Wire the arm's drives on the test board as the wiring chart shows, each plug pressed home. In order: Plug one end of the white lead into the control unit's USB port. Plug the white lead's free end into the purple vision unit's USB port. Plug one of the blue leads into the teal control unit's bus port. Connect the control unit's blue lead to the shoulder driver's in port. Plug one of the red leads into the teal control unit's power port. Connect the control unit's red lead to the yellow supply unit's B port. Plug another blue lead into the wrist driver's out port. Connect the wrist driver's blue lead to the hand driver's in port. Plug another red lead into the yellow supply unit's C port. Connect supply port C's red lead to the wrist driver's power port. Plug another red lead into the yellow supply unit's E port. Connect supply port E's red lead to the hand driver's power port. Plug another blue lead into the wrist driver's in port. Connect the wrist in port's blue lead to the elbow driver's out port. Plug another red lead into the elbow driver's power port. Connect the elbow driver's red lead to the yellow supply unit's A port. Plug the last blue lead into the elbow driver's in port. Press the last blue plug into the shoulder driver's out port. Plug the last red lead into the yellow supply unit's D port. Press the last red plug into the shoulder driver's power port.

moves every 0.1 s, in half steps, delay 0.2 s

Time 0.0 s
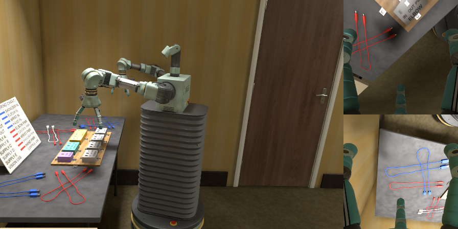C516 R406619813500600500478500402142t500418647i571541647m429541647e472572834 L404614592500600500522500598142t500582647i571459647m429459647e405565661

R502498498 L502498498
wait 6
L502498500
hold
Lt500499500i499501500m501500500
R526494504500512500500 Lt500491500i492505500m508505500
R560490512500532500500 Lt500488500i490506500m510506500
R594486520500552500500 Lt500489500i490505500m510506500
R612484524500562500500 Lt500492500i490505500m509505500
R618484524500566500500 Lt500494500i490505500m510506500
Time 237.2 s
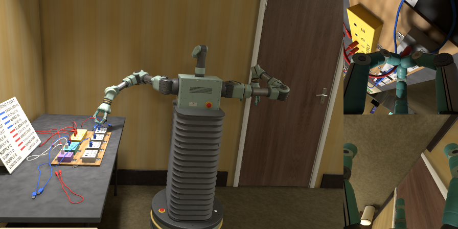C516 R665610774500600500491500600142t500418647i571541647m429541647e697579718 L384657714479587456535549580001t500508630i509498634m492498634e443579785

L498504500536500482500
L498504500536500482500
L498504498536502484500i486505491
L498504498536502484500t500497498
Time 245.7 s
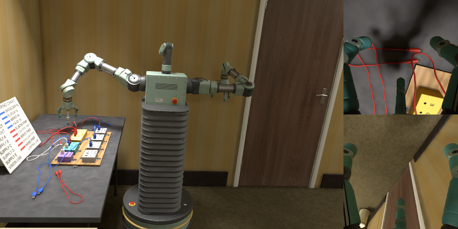C516 R609610788500600500491500600142t500418647i571541647m429541647e641580733 L324654726489595529565485575105t500560646i552470646m448470647e359552753

L500520498
L500542498
L500552498
L498546498
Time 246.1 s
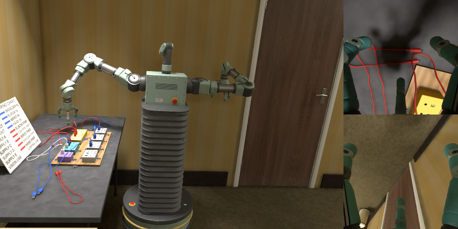C516 R609610788500600500491500600142t500418647i571541647m429541647e641580733 L324656726489595529565484575105t500560646i552470646m448470647e359552753

L498538498
L500532498
L502524498
L502520498498500500500
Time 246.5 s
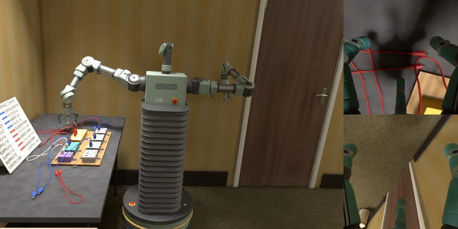C516 R609609788500600500491500600142t500418647i571541647m429541647e641580733 L324665726489595530565484574105t500560646i552470646m448470647e356558750

L500516498
L500512500
L498506502
L496502506
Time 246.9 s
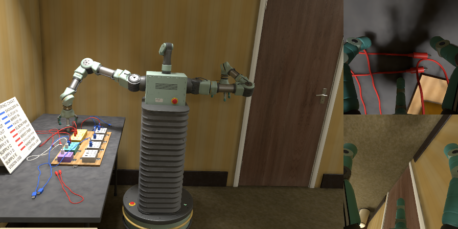C516 R609609788500600500491500600142t500418647i571541647m429541647e641580733 L324669726489595529565485574105t500560646i552470646m448470647e355561749

L494498510
L492498514
L488496518
L484498520
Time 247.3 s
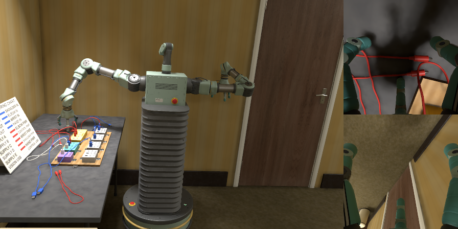C516 R609609788500600500491500600142t500418647i571541647m429541647e641580733 L323669727489595529565485575105t500560646i552470646m448470647e355561749

L474498522
L464498522
L456496522
L454498520
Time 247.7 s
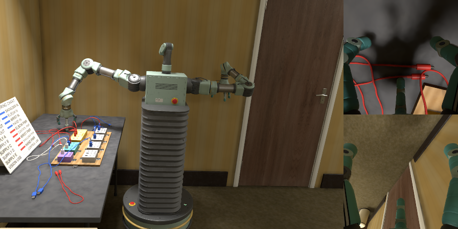C516 R609610788500600500491500600142t500418647i571541647m429541647e641580733 L319669731489595529565485575105t500560646i552470646m447470647e356561750

L460498526
L466498532
L478496542
L486496548
